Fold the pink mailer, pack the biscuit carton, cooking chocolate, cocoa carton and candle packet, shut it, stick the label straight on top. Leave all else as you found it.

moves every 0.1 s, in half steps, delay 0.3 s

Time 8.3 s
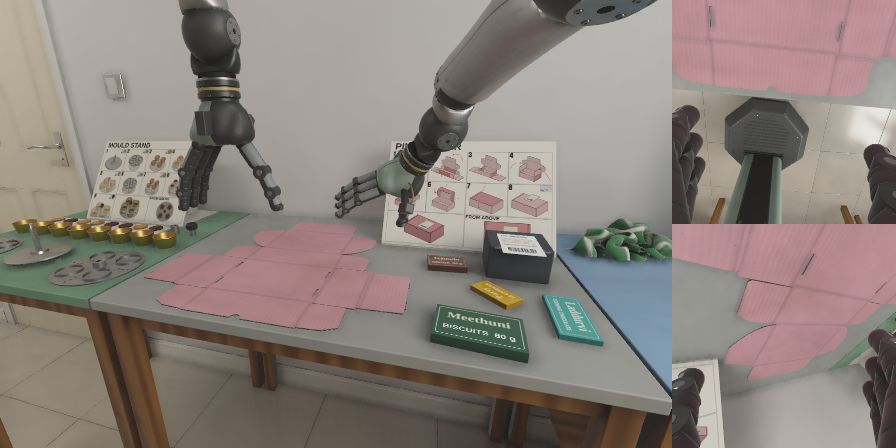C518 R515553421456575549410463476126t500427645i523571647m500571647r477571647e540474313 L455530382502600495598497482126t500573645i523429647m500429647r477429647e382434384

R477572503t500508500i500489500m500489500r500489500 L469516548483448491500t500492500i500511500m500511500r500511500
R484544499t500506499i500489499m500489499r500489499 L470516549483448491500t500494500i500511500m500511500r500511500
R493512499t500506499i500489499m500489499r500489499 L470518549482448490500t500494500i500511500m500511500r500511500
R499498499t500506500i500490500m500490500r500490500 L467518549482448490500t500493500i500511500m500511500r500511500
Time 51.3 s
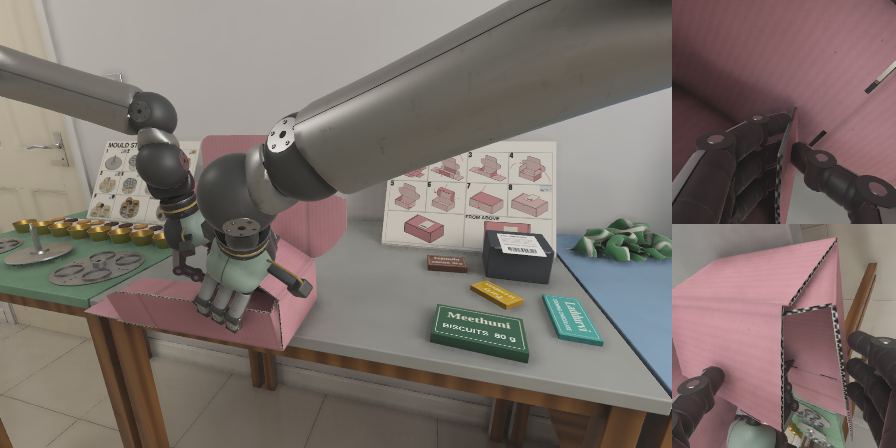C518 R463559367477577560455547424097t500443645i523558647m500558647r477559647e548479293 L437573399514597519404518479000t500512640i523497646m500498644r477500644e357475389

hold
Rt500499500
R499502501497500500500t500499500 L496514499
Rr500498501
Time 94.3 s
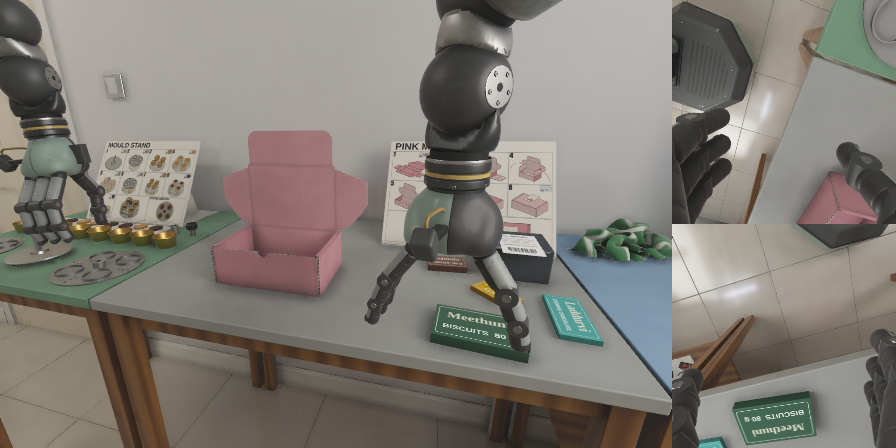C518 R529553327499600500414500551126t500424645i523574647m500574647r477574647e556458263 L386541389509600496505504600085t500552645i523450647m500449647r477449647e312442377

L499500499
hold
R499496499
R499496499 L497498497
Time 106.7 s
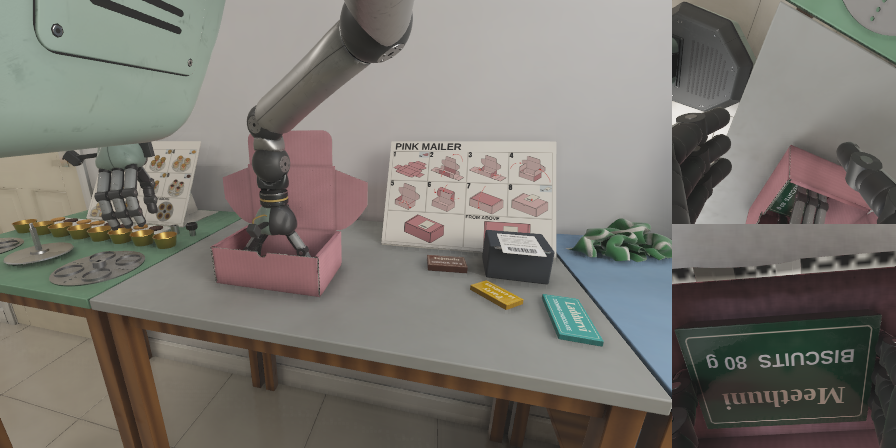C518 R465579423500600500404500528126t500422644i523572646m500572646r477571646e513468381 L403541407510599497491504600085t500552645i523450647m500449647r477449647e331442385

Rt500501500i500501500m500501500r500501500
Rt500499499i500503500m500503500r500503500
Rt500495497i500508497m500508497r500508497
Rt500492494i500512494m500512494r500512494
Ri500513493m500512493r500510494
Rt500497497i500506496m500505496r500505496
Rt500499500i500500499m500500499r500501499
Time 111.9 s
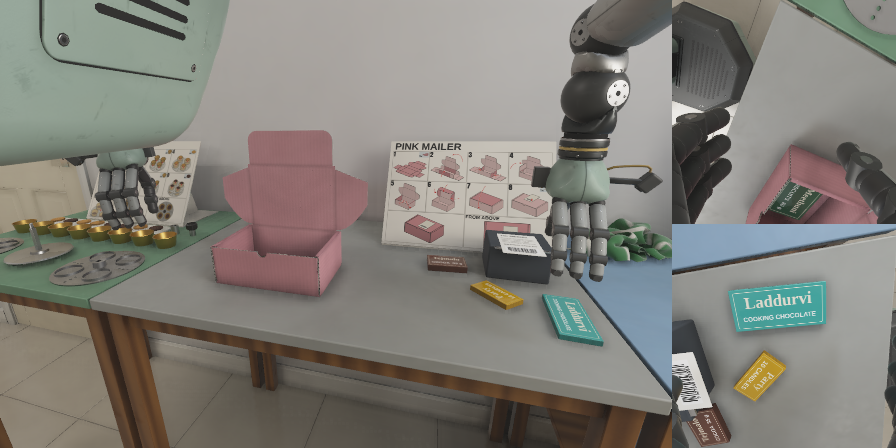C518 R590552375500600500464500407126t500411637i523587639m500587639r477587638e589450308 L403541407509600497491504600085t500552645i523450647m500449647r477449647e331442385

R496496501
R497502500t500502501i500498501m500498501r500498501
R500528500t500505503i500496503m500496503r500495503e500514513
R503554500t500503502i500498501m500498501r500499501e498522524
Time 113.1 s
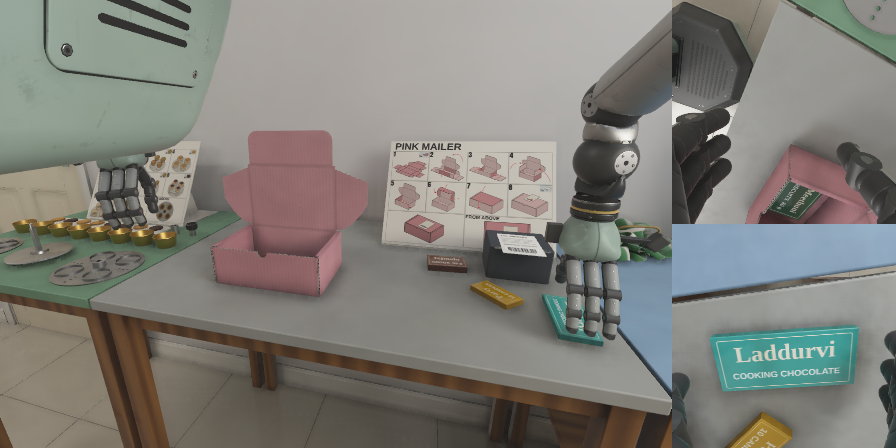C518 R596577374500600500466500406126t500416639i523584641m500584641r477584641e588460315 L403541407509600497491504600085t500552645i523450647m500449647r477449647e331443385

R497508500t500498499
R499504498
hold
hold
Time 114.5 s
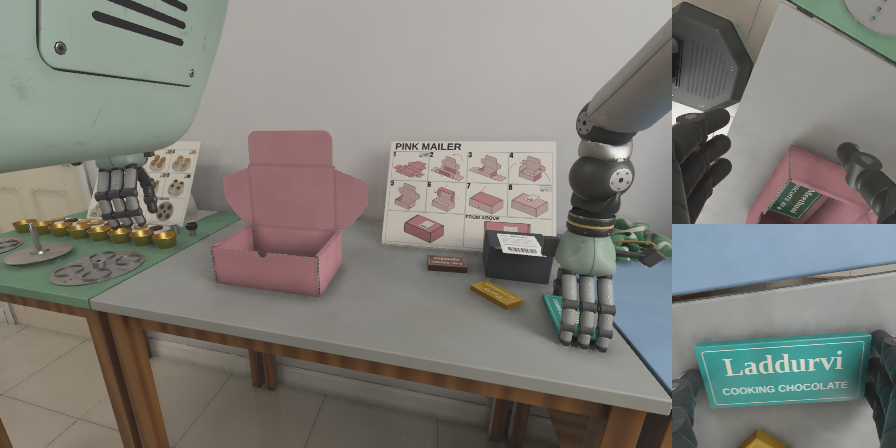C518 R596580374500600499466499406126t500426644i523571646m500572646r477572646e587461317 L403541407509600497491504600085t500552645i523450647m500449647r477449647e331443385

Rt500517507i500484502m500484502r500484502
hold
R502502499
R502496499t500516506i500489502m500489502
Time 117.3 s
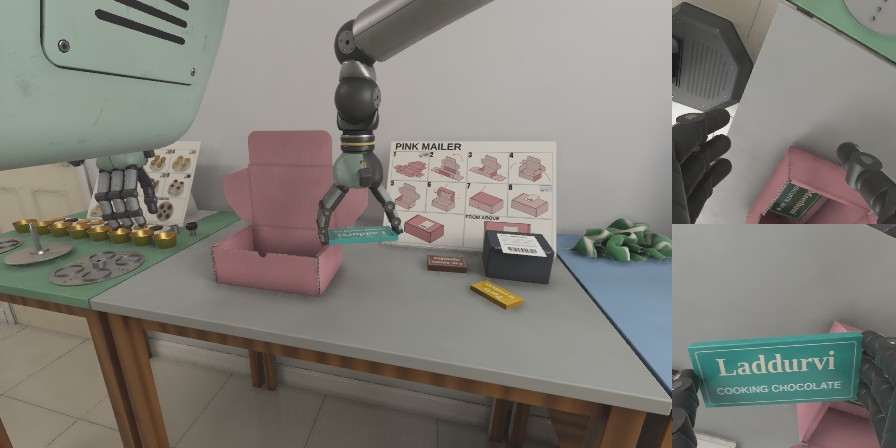C518 R502549402500600500400500493125t500422644i523565646m500565646r477565646e555447365 L403541407509600497491504600085t500552645i523450647m500449647r477449647e331442385

R401502542501534502500e404504545
R401508542501520502500e394498539
R409514538
R447510522
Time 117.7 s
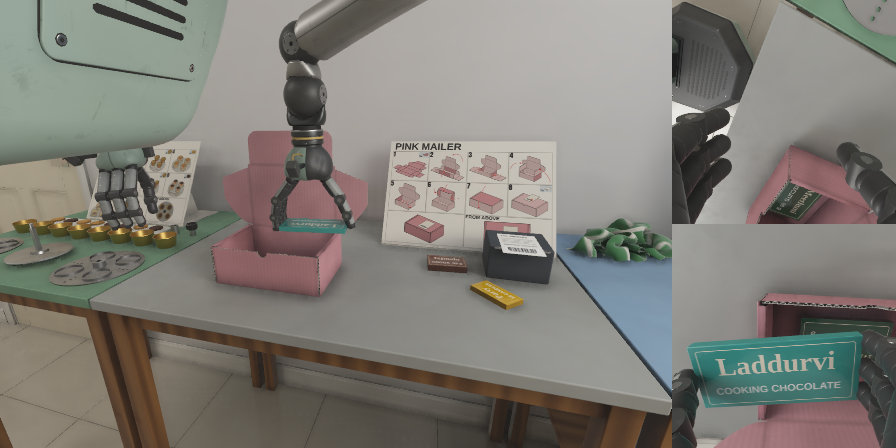C518 R479549412500600499403500523125t500422644i523565646m500565646r477565646e534447377 L403541407509599497491504600085t500552645i523450647m500449647r477449647e331442385

R484502505
R503498498
hold
hold
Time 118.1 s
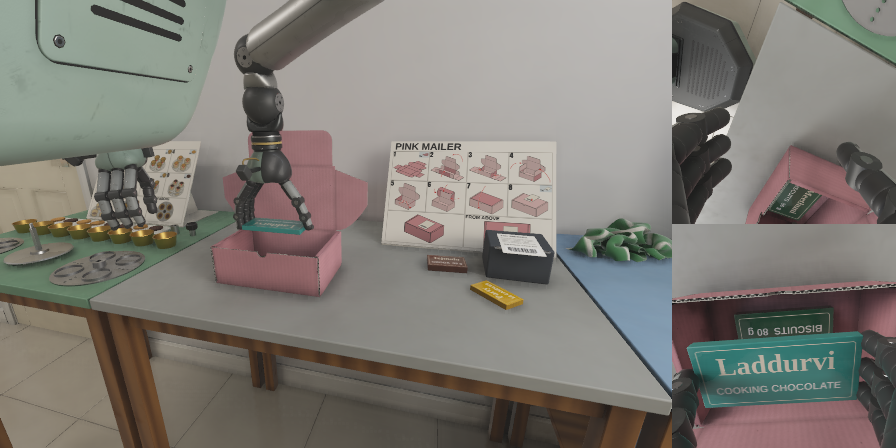C518 R464551419500600499404501528125t500422644i523565646m500565646r477565646e520448381 L402541407510599497491504600085t500552645i523450647m500449647r477449647e331442385

hold
hold
hold
R502496499
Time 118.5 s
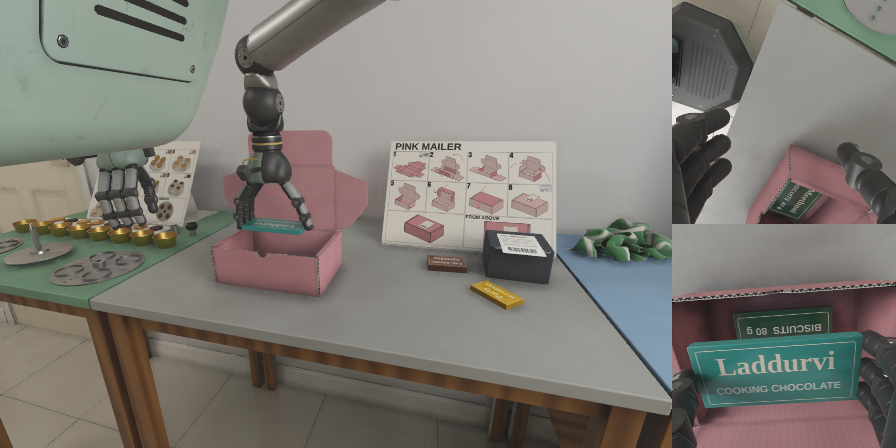C518 R464551419500600500404500528125t500422644i523565646m500565646r477565646e520448381 L403541407509600497491504600085t500552645i523450647m500449647r477449647e331442385

hold
hold
hold
R507512512
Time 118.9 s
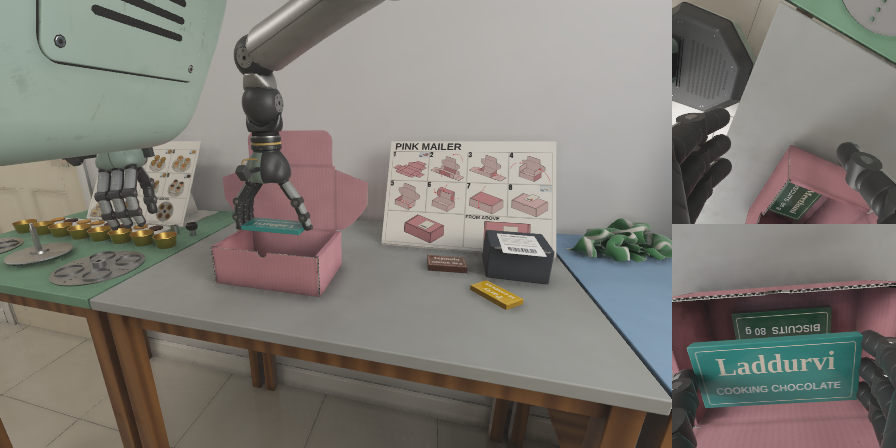C518 R464551419500600500404500528125t500422644i523565646m500565646r477565646e520448381 L403541407510599497491504600085t500552645i523450647m500449647r477449647e331442385

R509528526
R506548518500502500500
R504564505
R503568498
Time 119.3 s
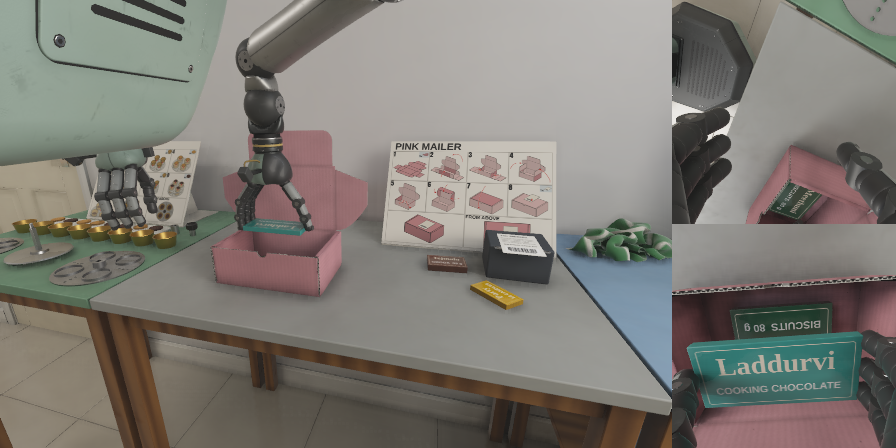C518 R464554422500600500404500528125t500422644i523565646m500565646r477565646e518450381 L403541407510599497491504600085t500552645i523450647m500449647r477449647e331442385

R503566498
R502550496e484532502
R500532497e486518501
R500518497
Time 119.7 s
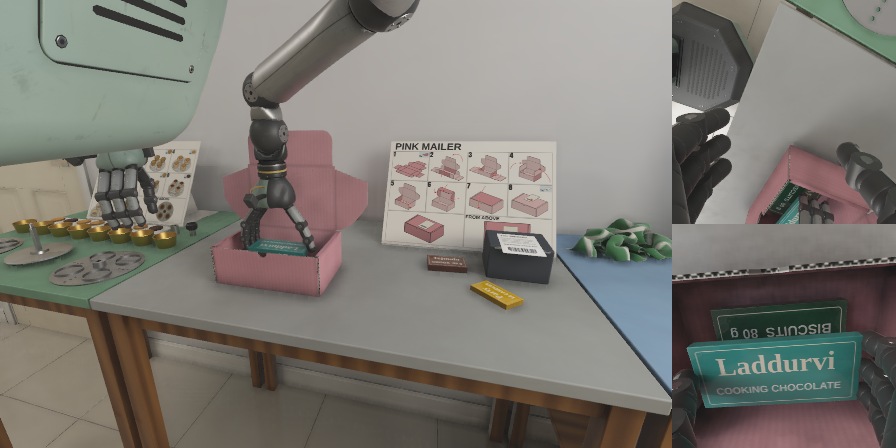C518 R465567423500600499404500528125t500422644i523565646m500565646r477565646e516458382 L403541407510599497491504600085t500552645i523450647m500449647r477449647e331442385

R502512496
R503506498t500514505
R502504499
hold
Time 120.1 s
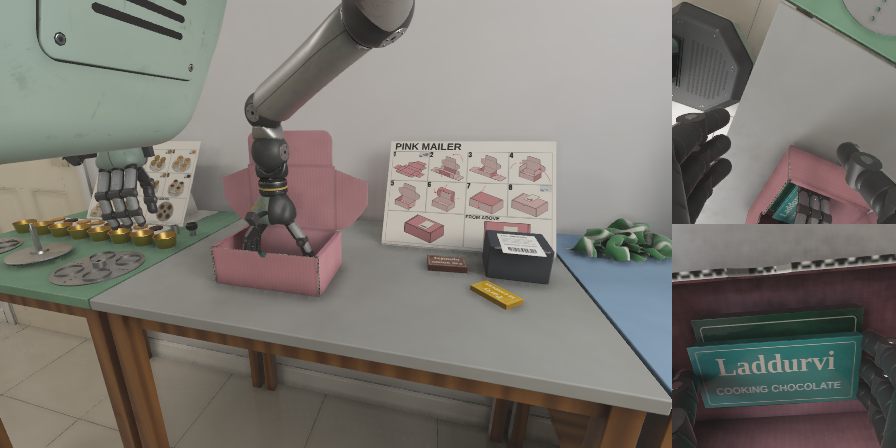C518 R465574423500600500404500528125t500422644i523565646m500565646r477565646e514462382 L403541407510599497491504600085t500552645i523450647m500449647r477449647e331442385

hold
Rt500511504i500493501m500493501r500493501
Rt500504502i500498501m500498501r500498501
Rt500500501i500501500m500501500r500501500
Rt500499500
Ri500501500m500501500r500501500
Rt500500499i500501500m500501500r500501500
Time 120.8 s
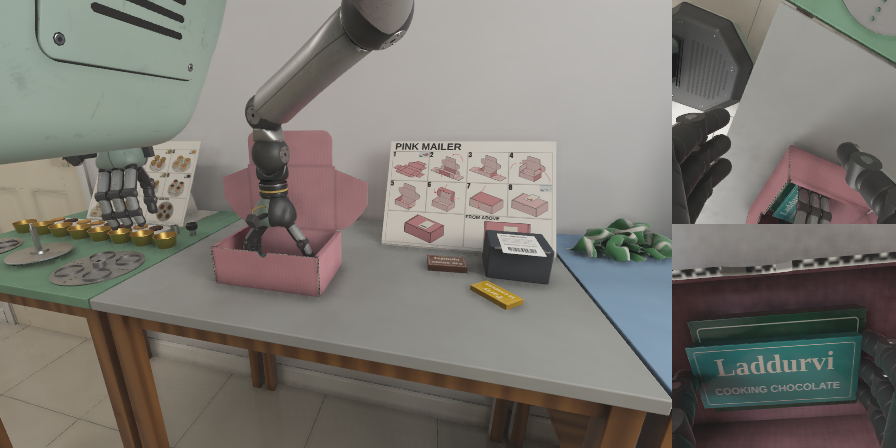C518 R465575423500600500404500528126t500421643i523565646m500565646r477565646e514463382 L403541407510599497491504600085t500552645i523450647m500449647r477449647e331442385

Rt500498498i500504500m500504500r500504500
Rt500494496i500509500m500508500r500508500
Rt500492494i500516496m500516496r500516496
Ri500512495r500512495
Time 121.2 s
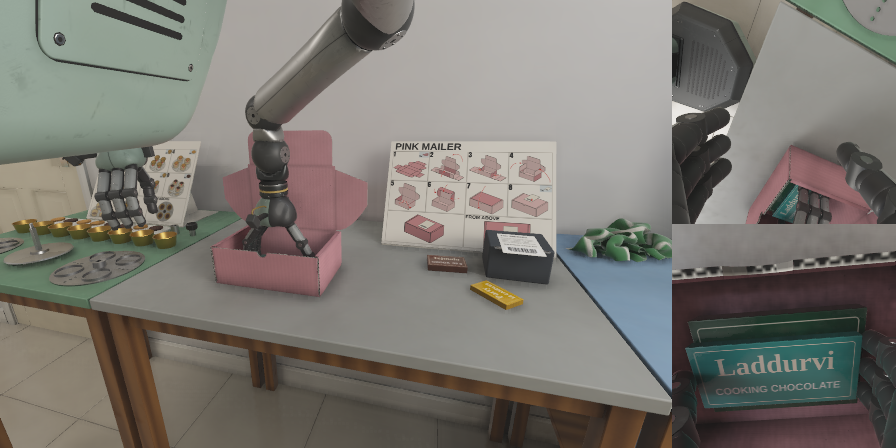C518 R465575423500600500404500528126t500420643i523567646m500567646r477567646e514463382 L403541407510599497491504600085t500552645i523450647m500449647r477449647e331442385

Rt500497498i500506497m500507497r500507497
Rt500500501m500501498
Rt500502501
Rt500503502r500499500
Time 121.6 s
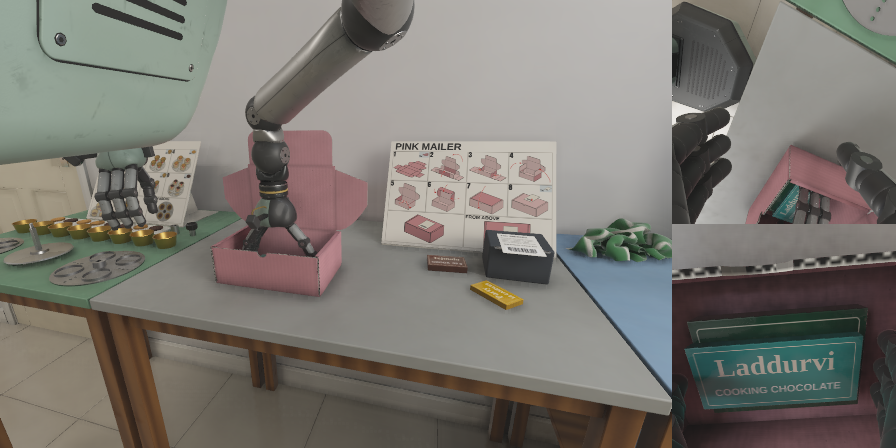C518 R465575423500600500404500528126t500413638i523581643m500582643r477581643e514464382 L403541407510599497491504600085t500552645i523450647m500449647r477449647e331442385

Rt500503502
hold
hold
R500490497
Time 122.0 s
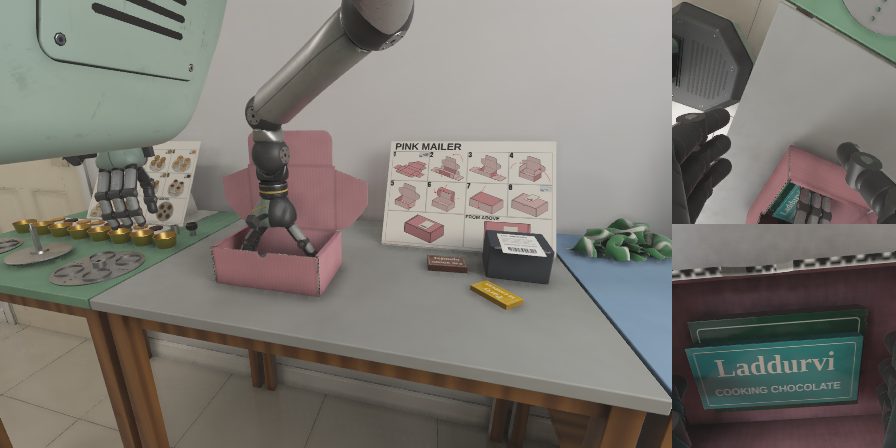C518 R465575423500600500404500528126t500415639i523582642m500581642r477582642e513463382 L403541407510599497491504600085t500552645i523450647m500449647r477449647e331442385

R502480496t500501500
R503462498
R502450499
R500464497
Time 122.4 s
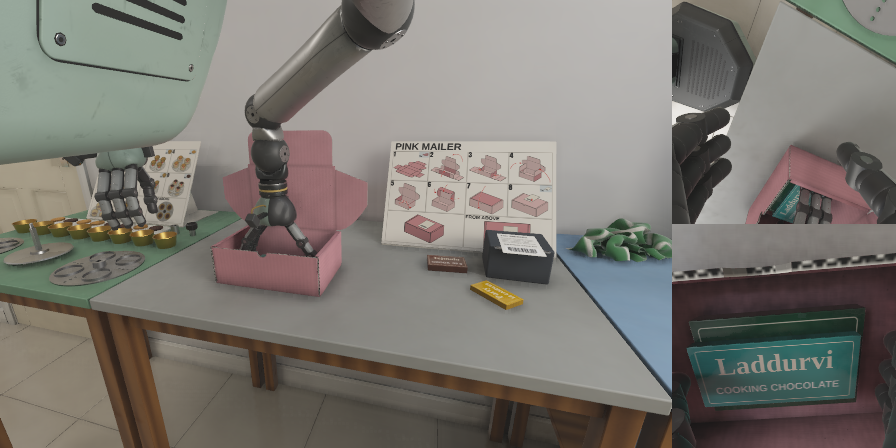C518 R465574423500600500404500528126t500416640i523582642m500582642r477582642e514463382 L403541407510599497491504600085t500552645i523450647m500449647r477449647e331442385

hold
hold
hold
hold
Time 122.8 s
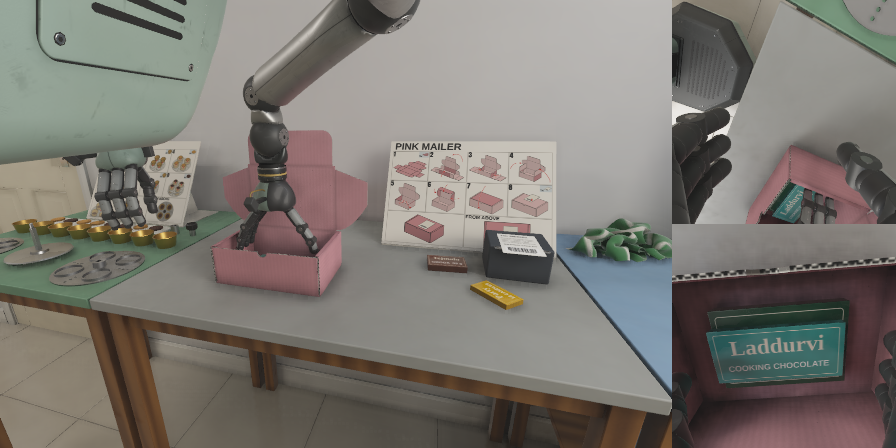C518 R465566423500600500404500528126t500417640i523582642m500582642r477582642e516458382 L403541407510599497491504600085t500552645i523450647m500449647r477449647e331442385

R502498496
hold
R503498498
R503498498
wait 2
R504450492t500502501i500494503m500499501r500497502
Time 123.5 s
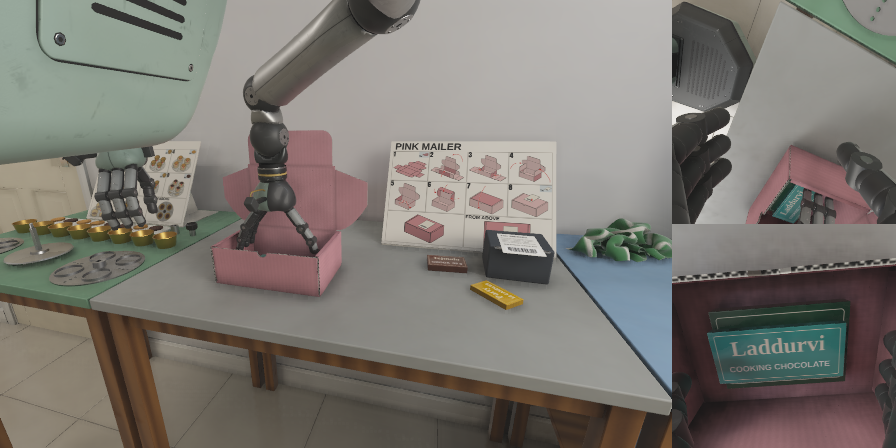C518 R465566423500600500404500528126t500417640i523582642m500582642r477582642e516458382 L403541407510599497491504600085t500552645i523450647m500449647r477449647e331442385

R512406483500498500500t500506503i500490504m500495503r500493504e528438494
R544410469502490499500t500509505i500488504m500492505r500490504e558432484
R576442455500482500500t500510504i500488502m500490504r500488503e582452473
R596464455498468501500t500508503i500491501m500490503r500489502e589462466
R602474463498452501500t500507501i500491500m500490501r500490500
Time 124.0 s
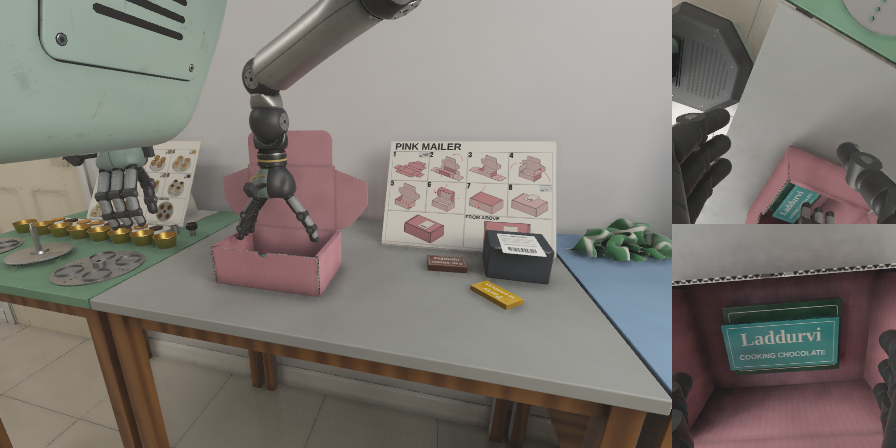C518 R466556422500600500404500528126t500418641i523578644m500581642r477579644e520451381 L403541407510599497491504600085t500552645i523450647m500449647r477449647e331442385

R603484470499446498500i500491500m500490500r500491500
R602490476499444498500t500505500i500489500m500490500r500490500
R600496483499444498500t500507500i500490500m500490500r500490500
R599500488499444498500t500510500i500495500m500489500r500496500
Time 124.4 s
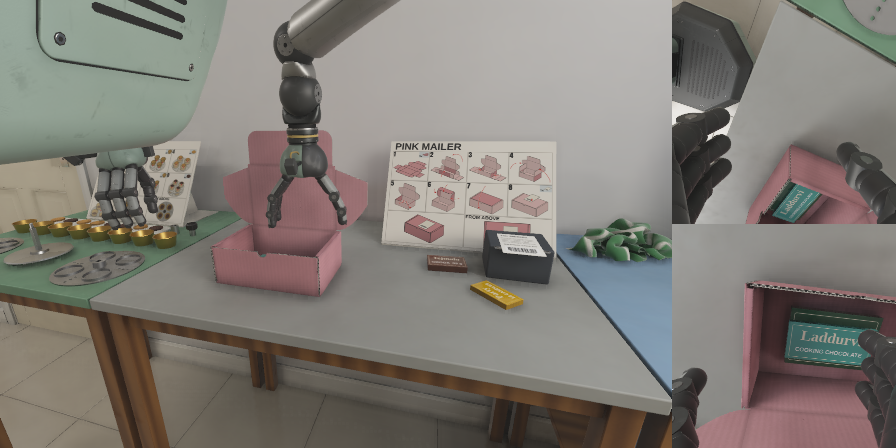C518 R485547413499600501400499504122t500428645i523564647m500568647r477565647e539441374 L403541407510599497491504600085t500552645i523450647m500449647r477449647e331442385

R598504494499444498500t500511500i500496500m500495500r500496500e541484464
R597506502500442500500t500510500m500495500r500497500e538490467
R596508511500442500500t500506500i500499500m500499500r500499500e539508468
R594508519500444500500t500501500i500497500m500496500r500497500e535524474
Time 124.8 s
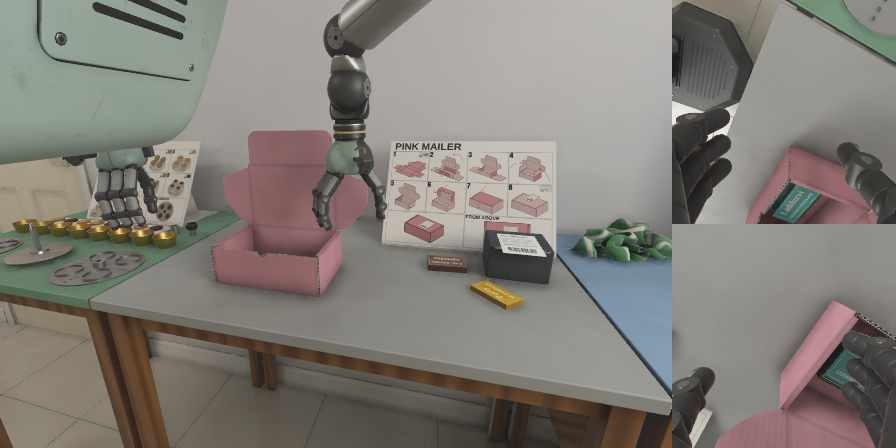C518 R510546409500600500410500457099t500437645i523553647m500554647r477554647e556436362 L403541407510599497491504600085t500552645i523450647m500449647r477449647e331442385

R592508529500444497500t500499500i500499500m500499500r500499500e522528486
R590508537500444497500t500502500e509526498
R591510542500444497500m500499500e502534506
R592510549502448499500t500508500i500497500m500496500r500496500e494532512
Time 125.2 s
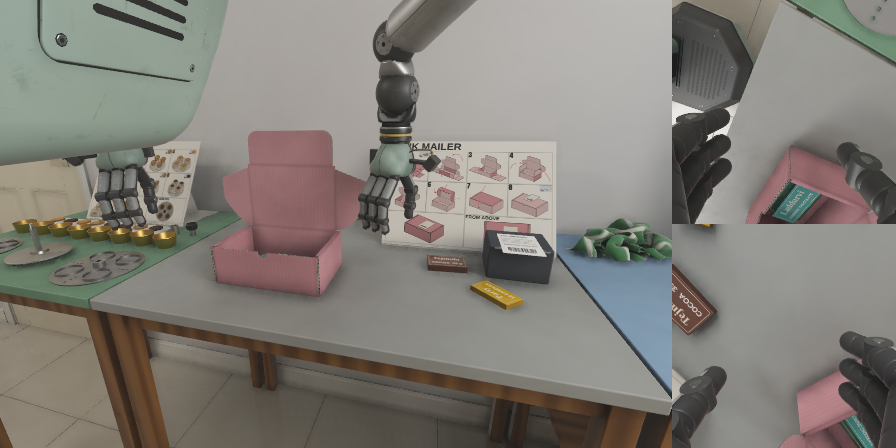C518 R528548412499600500432499427090t500444645i523551647m500552647r477552647e563439357 L403541407509599497491504600085t500552645i523450647m500449647r477449647e331442385

R595512554500460500500t500502500i500501500m500500499r500499500e481532524
R587514550500476500500t500503500i500499500m500499500r500499500e474536532
R554508529502488499500t500500499i500502500m500502500r500501500e481526522
R518502507i500501500
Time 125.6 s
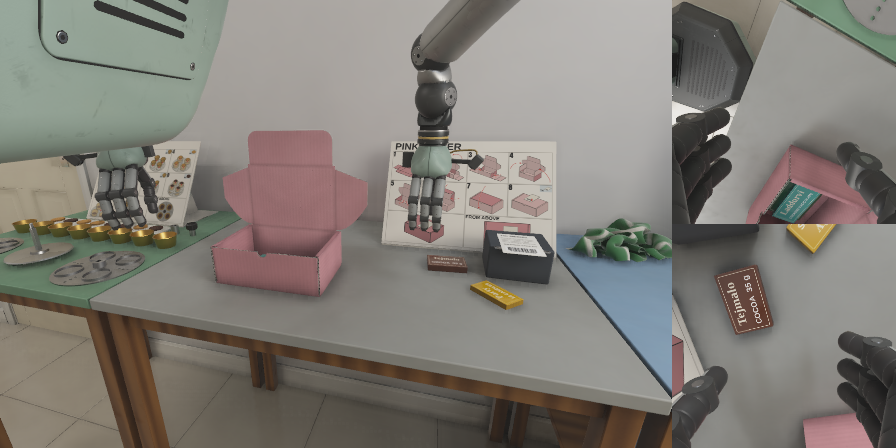C518 R551551424500600500470500405084t500447645i523550647m500549647r477550647e563446358 L403541407509600497491504600085t500552645i523450647m500449647r477449647e331442385

hold
R498496497
R499502498t500502500i500498500m500498500r500499500
R498528497t500501500i500499500m500499500r500500499
